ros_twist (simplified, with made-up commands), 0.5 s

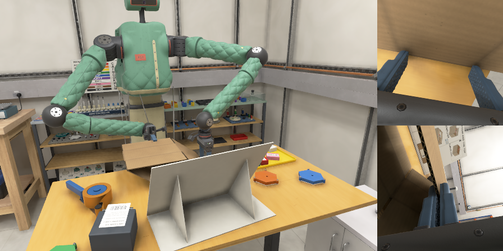R 540 -54 116, 100 1 0, 0 0 100, 3. L 661 183 24, 1 0 -100, -100 -1 -1, 85. Base. Camera 1733 -239 570, -91 29 -30, 31 95 -3

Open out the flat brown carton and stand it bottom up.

right_twist: {linear: {x: 0.001, y: -0.022, z: -0.032}, angular: {x: 0.00, y: 0.00, z: 0.00}}
right_gripper: {position: 0.000}
left_twist: {linear: {x: 0.000, y: -0.002, z: 0.000}, angular: {x: 0.00, y: 0.00, z: 0.00}}
left_gripper: {position: 0.086}
cmd_vel: {linear: {x: 0.000, y: 0.000}, angular: {z: 0.000}}
